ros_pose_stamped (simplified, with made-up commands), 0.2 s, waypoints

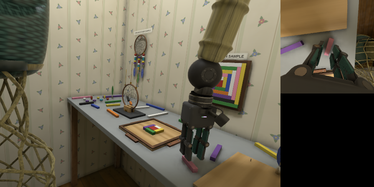R 356 -541 48, 1 1 -100, -72 69 0, 29. Camera -91 -620 289, 83 52 -18, 54 -84 8
pose: {position: {x: 0.3560, y: -0.5408, z: 0.0485}, orientation: {x: -0.391, y: 0.920, z: 0.002, w: 0.005}}
gripper: {position: 0.0286}

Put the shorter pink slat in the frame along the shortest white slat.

pose: {position: {x: 0.3555, y: -0.5407, z: 0.0489}, orientation: {x: -0.390, y: 0.921, z: 0.000, w: 0.004}}
